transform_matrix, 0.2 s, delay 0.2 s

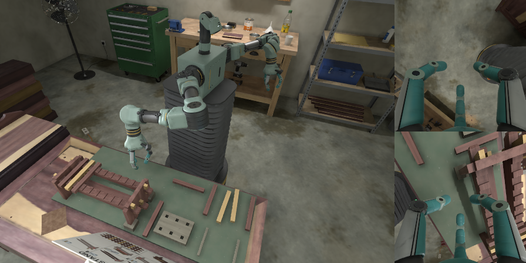R 51 -626 187, 17 -20 -97, -62 -78 5, 43, tips 0 -30 147, 26 15 147, -25 15 147. L 386 239 273, 26 -5 -97, -14 -99 2, 59, tips 0 37 146, 33 -19 147, -33 -19 147. Base. Camera 600 -1051 969, -37 64 -67, 85 52 3
right matrix: 0.767 -0.620 0.166 0.051 -0.590 -0.783 -0.196 -0.626 0.252 0.052 -0.966 0.187; gripper: 0.043; thumb: 0.000 -0.030 0.147; index: 0.026 0.015 0.147; middle: -0.025 0.015 0.147
left matrix: 0.957 -0.141 0.255 0.386 -0.132 -0.990 -0.051 0.239 0.260 0.015 -0.966 0.273; gripper: 0.059; thumb: 0.000 0.037 0.146; index: 0.033 -0.019 0.147; middle: -0.033 -0.019 0.147
base: 0.000 0.000 0.000

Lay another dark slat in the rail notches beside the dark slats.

right matrix: 0.980 -0.178 0.092 0.169 -0.173 -0.983 -0.062 -0.567 0.102 0.045 -0.994 0.155
left matrix: 0.956 -0.140 0.256 0.386 -0.132 -0.990 -0.052 0.239 0.261 0.016 -0.965 0.273; gripper: 0.060; thumb: 0.000 0.038 0.146
